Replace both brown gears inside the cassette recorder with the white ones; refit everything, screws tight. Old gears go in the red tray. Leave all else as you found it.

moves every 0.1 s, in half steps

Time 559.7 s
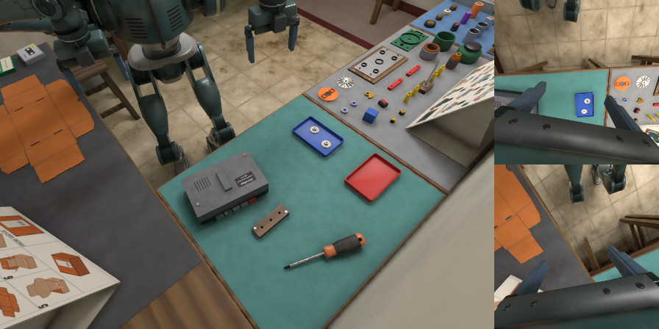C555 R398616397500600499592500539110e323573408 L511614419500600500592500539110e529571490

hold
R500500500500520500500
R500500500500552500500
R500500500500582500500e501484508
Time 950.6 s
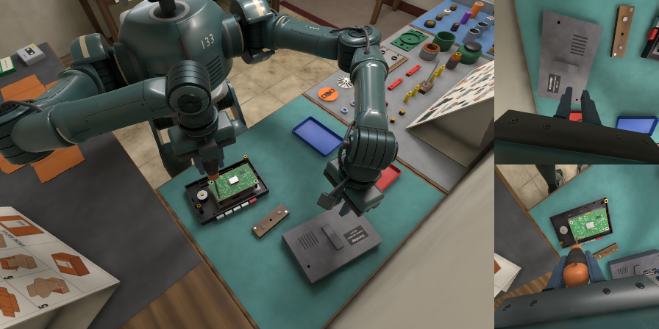C555 R474619330499600501595501530031e401580324 L544642315500600500455500589018e557593389

R497514499500612500500
R497514499501614502500
R498514501501612502500
R498514501501616502500e488478509
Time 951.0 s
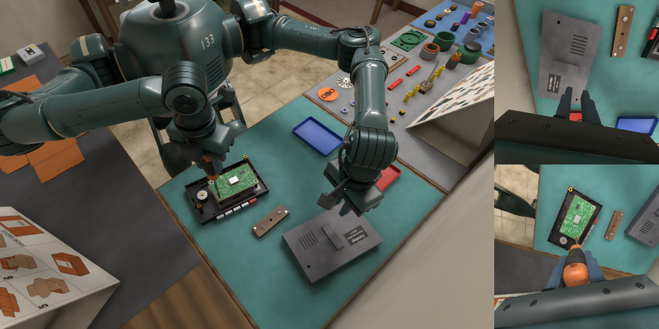C555 R474619330500600501588500453031e399576326 L544642315500600500455500589018e557593389

R498514501500616500500e489476511
R498514501500614500500e491478510
R500514500501614502500e494480511
R501514502501614502500e496478512
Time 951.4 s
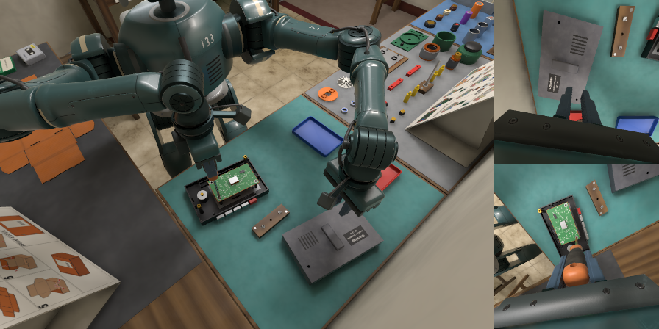C555 R473619330502600500527500404031e397570328 L544642315500600500455500589018e557593389

R501514502500614500500e497476514
R501514502500614500500e497474514
R501514502500616500500e501476515
R503514501500616500500e505474518
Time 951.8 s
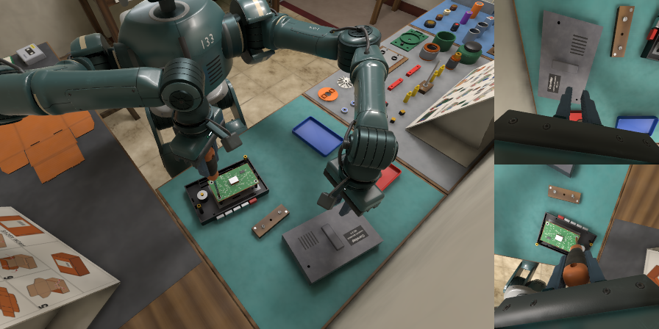C555 R473619330502600498449499414031e397565332 L544642315500600500455500589018e557593389

R503514501500614500500e505474519
R503514501500610500500e507474519
R502514499500596500500e508478516
R502514499502574499500e507484512
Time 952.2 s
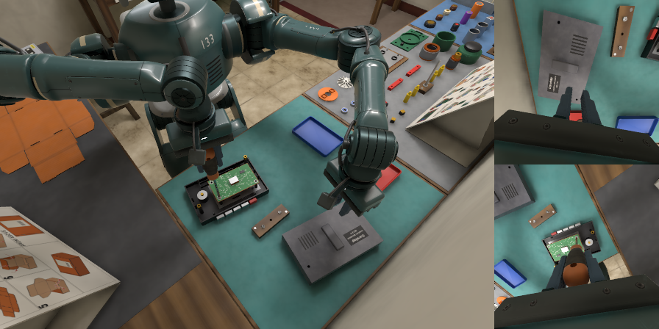C555 R474619331501600497404500472031e398559336 L544642315500600500455500589018e557593389

R502514499502542499500
R502514499500518500500
hold
hold
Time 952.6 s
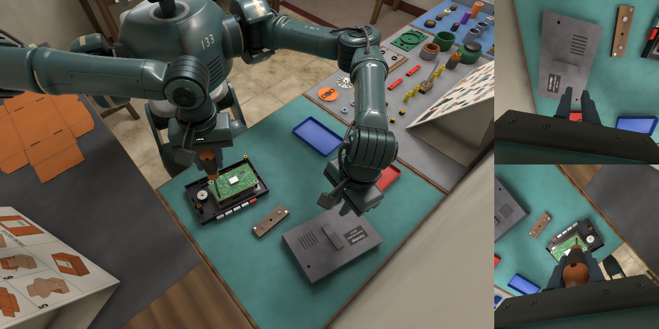C555 R474619331500600497401500490031e399557337 L544642315500600500455500589018e557593389

R501514497502524499500
R502514499502548499500
R503514501500574500500
R503514501500588500500
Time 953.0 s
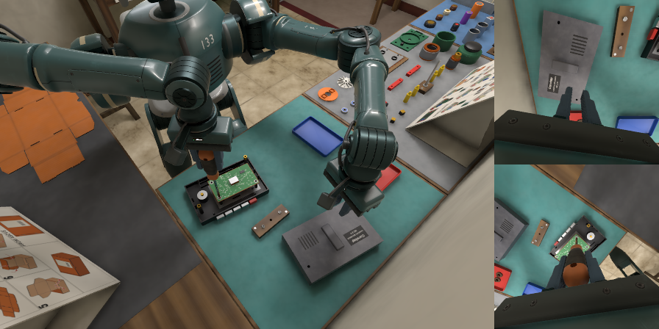C555 R474619331499600497402500518031e399555339 L544642315500600500455500589018e557593389

R503514501500582500500
R502514499500564500500
R502514499502540499500
hold
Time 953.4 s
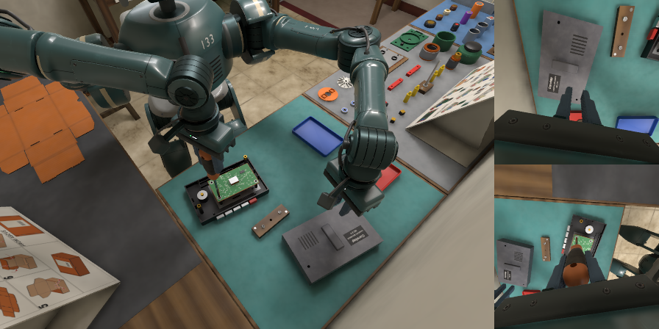C555 R474619331499600497418501557031e401552342 L544642315500600500455500589018e557593389

hold
R500514500502500499500 L495514476500500500540
R500510500502496499500 L489526455500500500540
R500494500502496499500 L484534446500500500540
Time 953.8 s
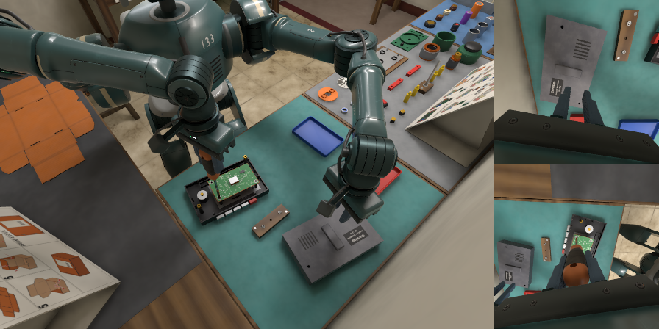C555 R474619331499600497418501557031e401552342 L543645311500600500455500589028e554594385

R499472498 L487528454500500500540
R496448501 L492516473500500500540
R490440502 L496506491500500500532
R468454501500496500500e468482517
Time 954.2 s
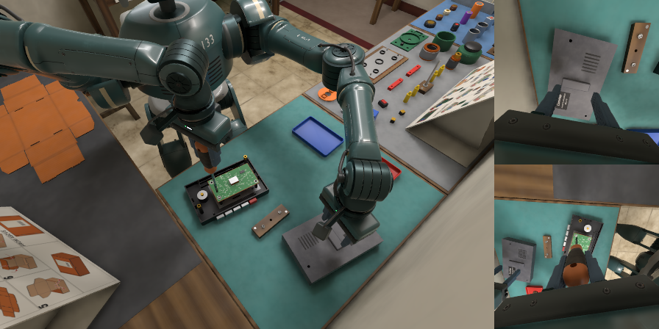C555 R473611331499600498417501556031e399551344 L542648305499600500454500589058e547597379

R445474502500494500500
R416490504500494500500
R397496505500492500500
R389498506500492500500
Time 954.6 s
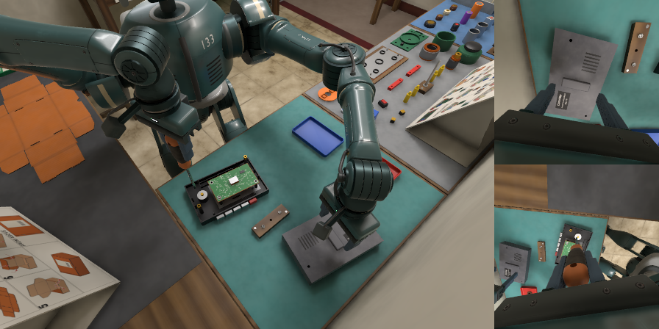C555 R458607331500600497415501552031e383550346 L542649305499600500454500589078e547596379

R389498506500492500500
R391498505501492502500
R389498506501492502500e397554510
R389498506501492502500
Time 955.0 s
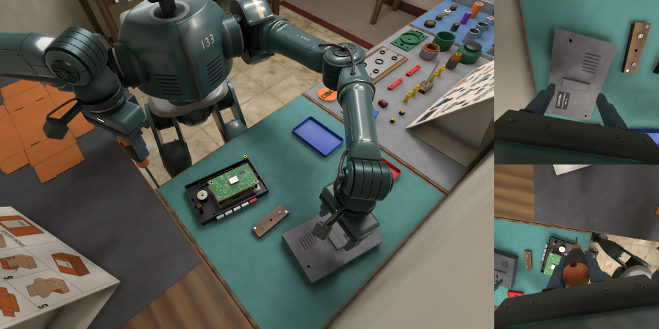C555 R435607332500600498412501547031e361557348 L542648305499600500454500589078e547596379

R388498504501492502500
R391498505501492502500
R397498505498492501500
R416498504500494500500e441570518
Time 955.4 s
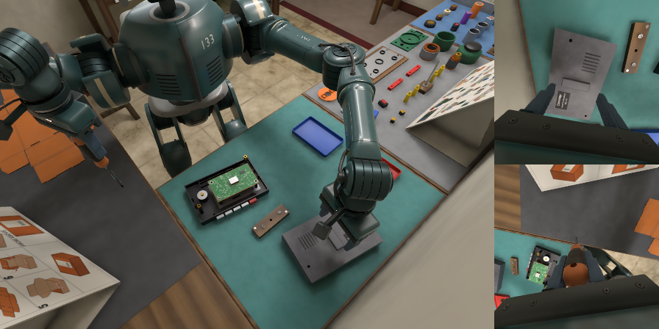C555 R412607333500600498409501542031e342572353 L542648305499600500454500589078e547596379

R441498501501496502500
R470500501
hold
R500498500
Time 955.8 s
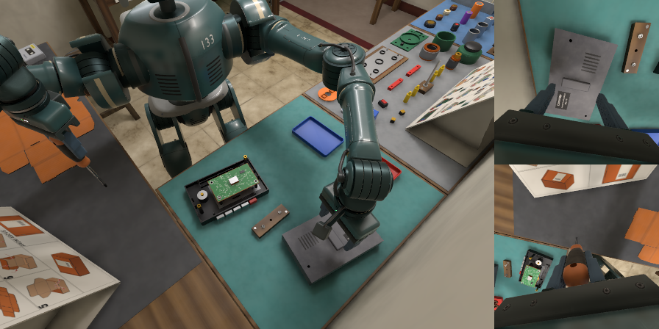C555 R404607334499600498409500540031e337579355 L542648305499600500454500589078e547596379

hold
L500504500
R500500500 L501524497
L503544497
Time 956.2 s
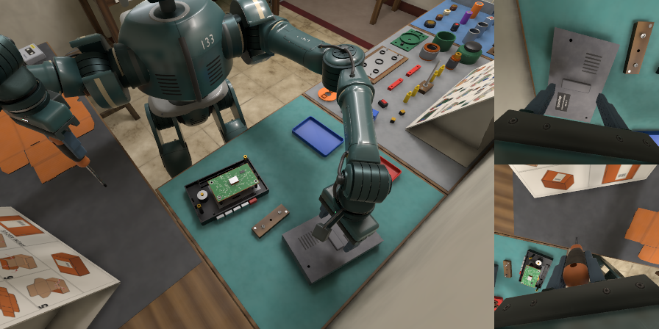C555 R404606334499600498409500541031e337579355 L542651304499600500454500589078e547597379

L503550497
L501540497
L500522500
L500508500
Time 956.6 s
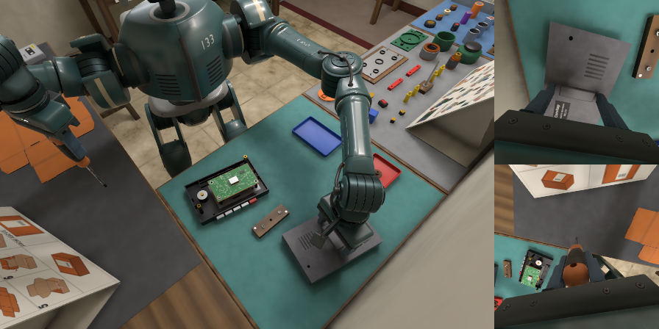C555 R404606334499600498409500541031e337579355 L542658304500600500454500589078e547601379

hold
L500500500500500500460
L500500500500500500460
L500500500500500500460
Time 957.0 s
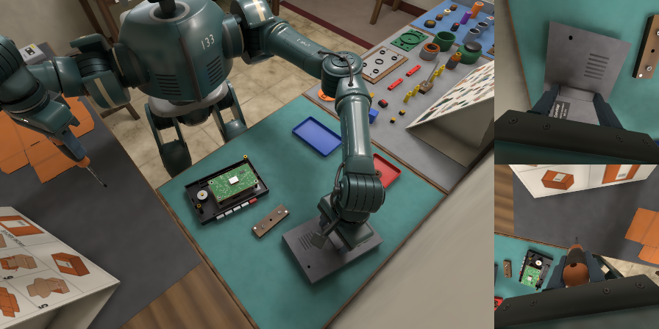C555 R404606334499600498409500541031e337579355 L542658304500600500454500589064e547601379

L500500500500500500460
L500500500500500500490
L500500500500500500490
L500500500500500500490
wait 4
R500500500500468500500 L500478500
R500500500500434500500 L500454500
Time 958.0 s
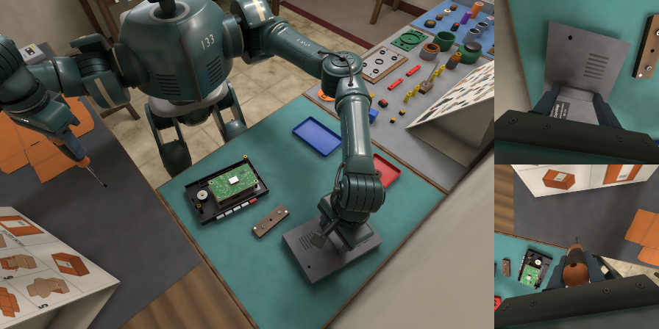C555 R404606334499600498406500533031e337579355 L542657304500600500454499589063e547601379

R500500500499408498500 L498428501
R500498500501394497500e499510496 L495418504
R500498500502384499500 L482422509
R501500502500384500500 L463444516
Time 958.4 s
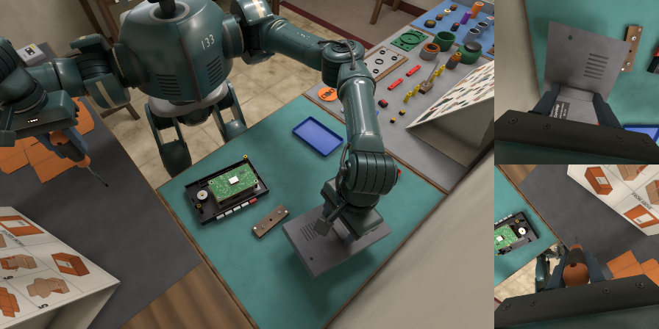C555 R405606334501600499408500462031e337581353 L540642305499600500454500589063e547593379

R500500500499384498500e499508496 L435470527
R500500500501384497500 L414488537
R501500502502384499500 L399496545e509480512
R501500502500384500500 L396498546e503486507
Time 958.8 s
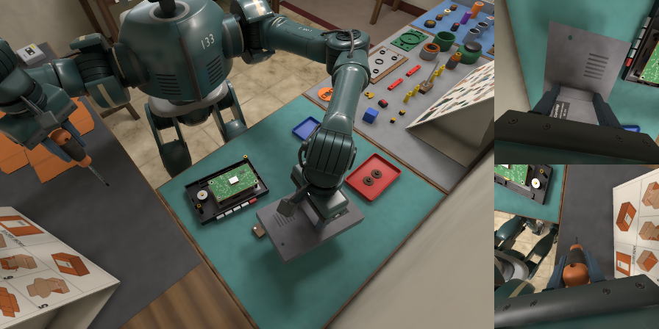C555 R405607334502600500466501406031e337583352 L524638312500600500455500589063e549589382

R498498501499384498500 L398500546e496490501
R498500501501382497500 L401500542e486490492
R500500500502382499500 L419500535
R500500500500390500500 L443500524
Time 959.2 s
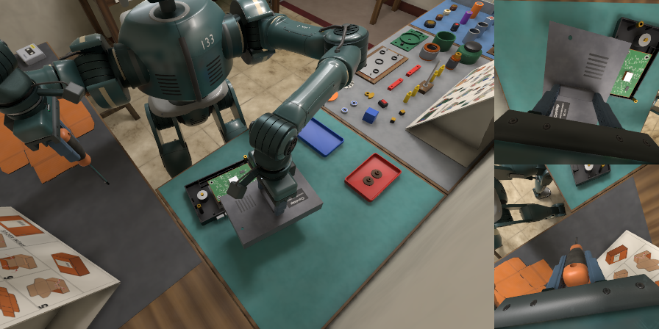C555 R405607334502600502547501412031e338584351 L504638320500600500454500589063e547587381

R500500500500430500500 L471500513
R500500500500472500500
hold
hold
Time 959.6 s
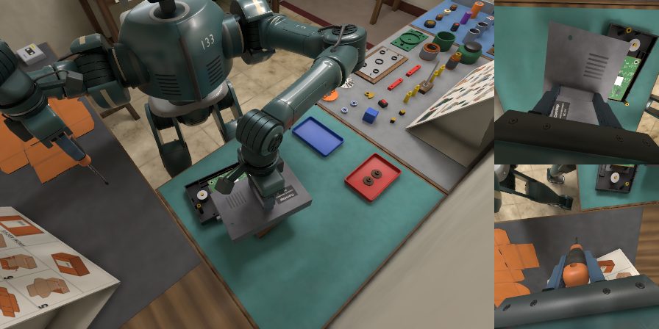C555 R405607334501600502572501431031e338585350 L500638322499600500454499589063e546587381

hold
hold
L479498517
L456500536
L430498559
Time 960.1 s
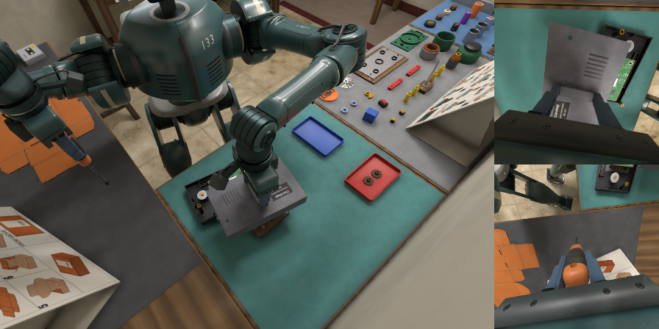C555 R405607334501600502572501431031e338585350 L496638325499600500454500589063e546586381

L419500569
L419502569500498500500
L432508558
L455524539
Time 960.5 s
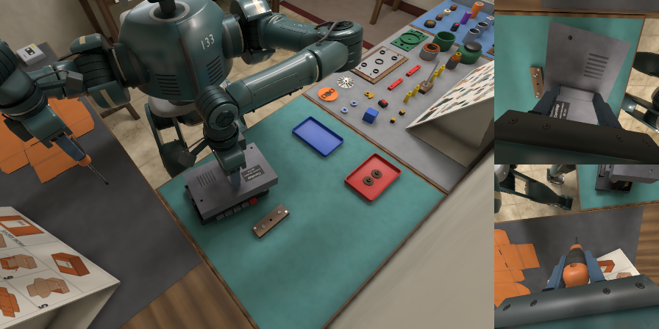C555 R405607334501600502572501431031e338585350 L480638338500600500454500589063e543584379

L476542520
L491550505
L498548501
L500530500
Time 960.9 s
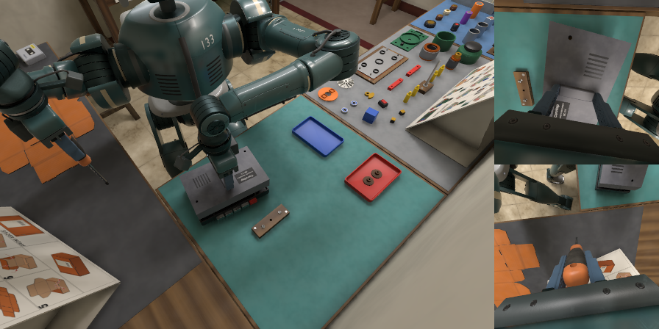C555 R405607334501600502572501431031e338585350 L477648340499600500453500588063e542588377

hold
hold
L502506499
L502512499
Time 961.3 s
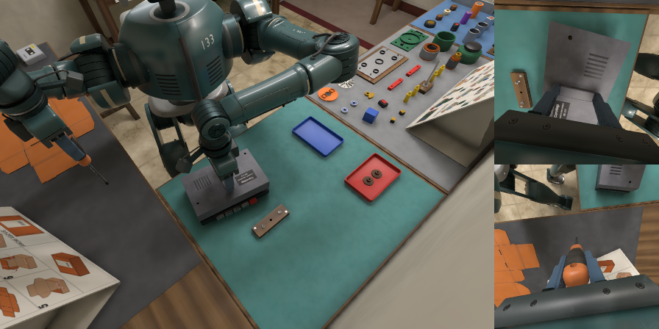C555 R405607334501600502572501431031e338585350 L477649340499600500454500589063e542589377

L501516502
L500516500
hold
hold
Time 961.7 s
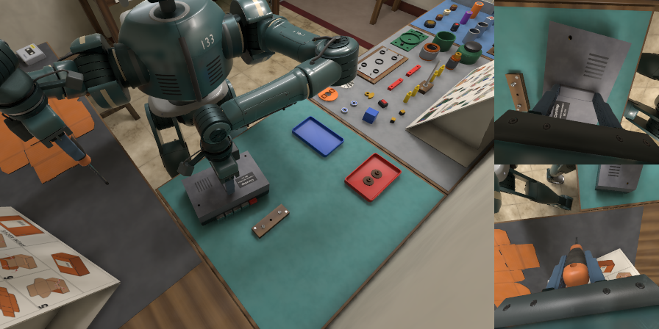C555 R405606334501600502572501431031e338585350 L477652341499600500454499589063e542591377

L502502499
hold
L502502499500500500515
hold
hold
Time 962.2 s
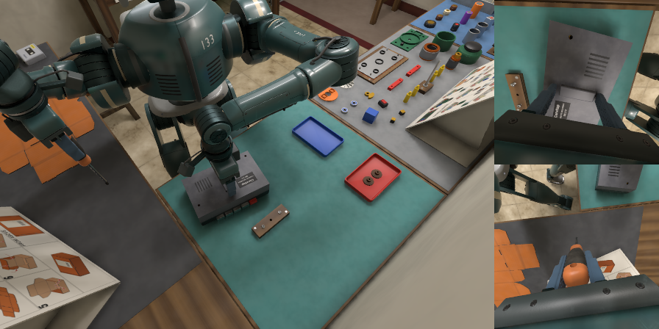C555 R405607334501600502572501431031e338585350 L477653341499600500454499589078e542591377

hold
hold
hold
R500500500500452500500e501496502 L503482497500500500460e501484504
R500500500502406499500 L507464491500498500460
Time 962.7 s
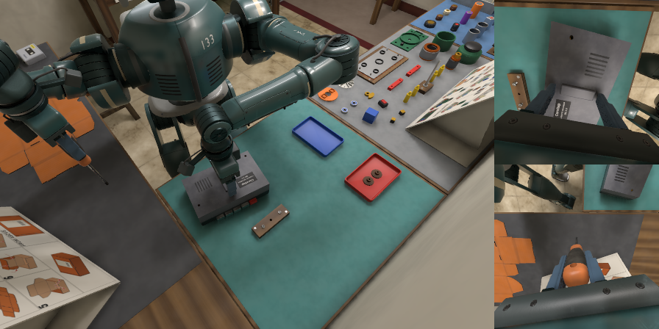C555 R405607334500600502586501448031e338585350 L478650340499600500454499589072e542590377

R501498502502384499500 L513466482500486500460
R500500500501388497500 L519482476500472500460
R500500500499400498500e503502497 L528494468500464500465
R498500501500418500500 L533498462500460500500
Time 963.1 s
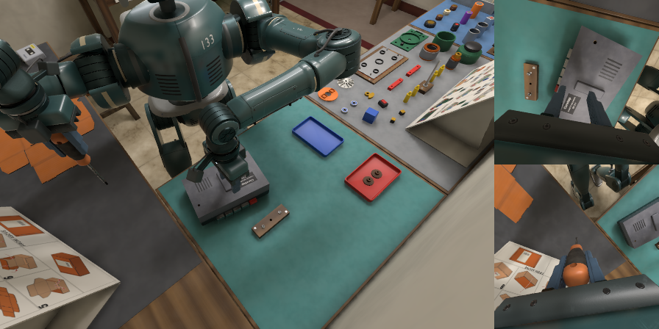C555 R405607334499600502598500521031e339586348 L482647335499600500437499578036e543587378

R500498500500452500500 L536500459500460500500
R499500498500482500500 L535500457500460500500
R500500500500496500500 L535500457500460500500
L533500457500460500500
